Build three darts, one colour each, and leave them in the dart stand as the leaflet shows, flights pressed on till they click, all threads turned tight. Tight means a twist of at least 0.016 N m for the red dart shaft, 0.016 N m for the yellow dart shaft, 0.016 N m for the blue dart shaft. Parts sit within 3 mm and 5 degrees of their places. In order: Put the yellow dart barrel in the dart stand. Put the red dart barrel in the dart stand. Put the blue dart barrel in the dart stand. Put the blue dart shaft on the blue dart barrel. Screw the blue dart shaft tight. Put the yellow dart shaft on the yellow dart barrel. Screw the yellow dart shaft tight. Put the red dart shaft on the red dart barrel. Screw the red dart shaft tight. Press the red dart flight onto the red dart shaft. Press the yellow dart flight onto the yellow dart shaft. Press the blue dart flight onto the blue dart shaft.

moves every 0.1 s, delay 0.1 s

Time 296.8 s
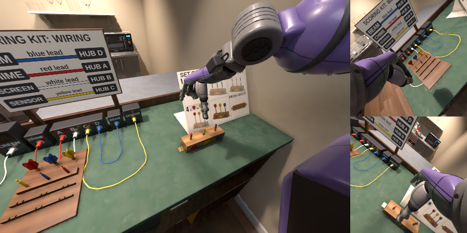C538 R515550331496600501446497584072t515488623i515606624m506543574r490540566e603503289 L386551251500600501512501401000t515458624i517446626m506456568r490459561e392538162 E476538

R523503505498507505500e518522486
R520505504497506506500e516526488
R515508502497504507500e514530490
R508509499497502508500e510531493
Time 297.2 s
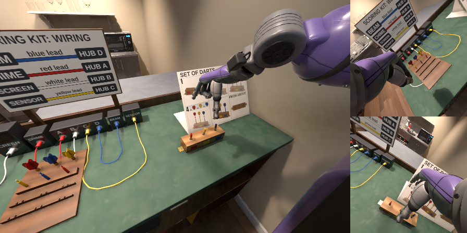C538 R525550333488599499455495589072t515488623i515606624m506543574r490540566e611513283 L386551251500600500512500401000t515458624i517446626m506456568r490459561e392538162 E476538

R501510497496500508500e505534499
R494511495495498508500
R487511493495496508500
R479510491496493508500
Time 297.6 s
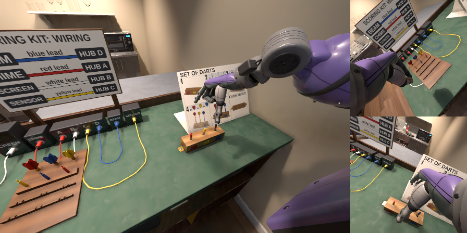C538 R525555332475597493456495590072t515488623i515606624m506543574r490540566e614528281 L386551251500600501512501401000t515458624i517446626m506456568r490459561e392538162 E476538

R471507489497490508500
R465505486498488507500
R460502483499486506500
R458500480500485505500
